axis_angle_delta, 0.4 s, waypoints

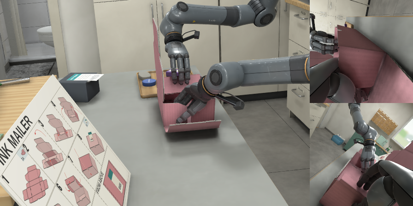R 455 -110 855, 0 27 -96, -4 96 27, 36, tips 17 20 123, 26 70 124, 6 75 124, -15 69 121. L 484 99 802, 67 0 -74, -1 100 -1, 0, tips 15 -38 123, 24 -51 125, 6 -51 123, -13 -50 121. Base. Camera 555 1355 1321, 0 -94 -35, -100 3 -7

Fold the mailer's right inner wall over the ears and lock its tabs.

right position: 0.1 0.2 -1.9; rotation: -1.00 -0.04 0.00 23.1; gripper: 1.4; thumb: 0.0 0.7 -0.1; index: 0.0 -0.4 -0.1; middle: 0.0 -0.5 -0.1; ring: 0.0 -0.3 0.0
left position: -0.1 0.3 -1.3; rotation: 0.66 0.75 0.07 1.1; gripper: 0.0; thumb: 0.6 -3.2 -1.5; index: -0.2 1.8 -0.9; middle: 0.0 0.7 -0.4; ring: 0.0 0.4 -0.1
base: 0.0 0.0 0.0
